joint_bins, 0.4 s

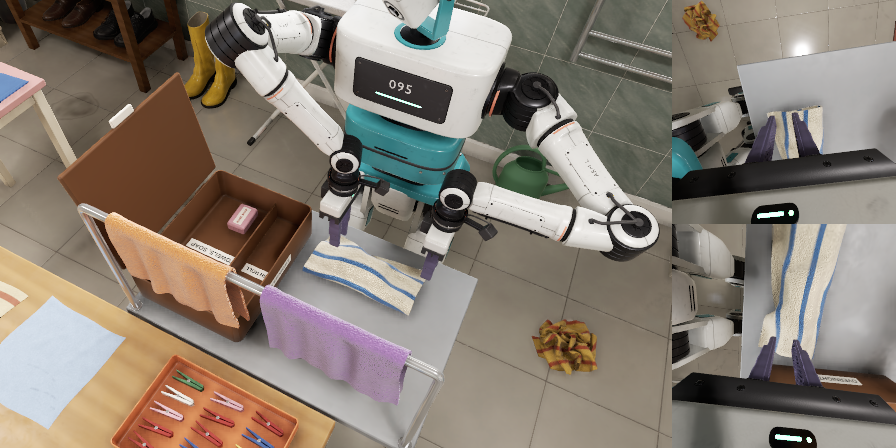R joints 121 4 -132 126 -86 43 20, 299 -48 78, 5 0 -100, 100 -1 5, 30. L joints 72 53 -88 140 -109 89 -4, 290 177 84, 5 -1 -100, 100 -1 5, 30. Torso joints 385. Base. Camera 967 229 1066, -56 -24 -79, -44 90 4

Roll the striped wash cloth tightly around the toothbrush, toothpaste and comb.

131 132 122 139 117 124 137 59 129 110 121 124 122 130 142 60 129 128 128 128
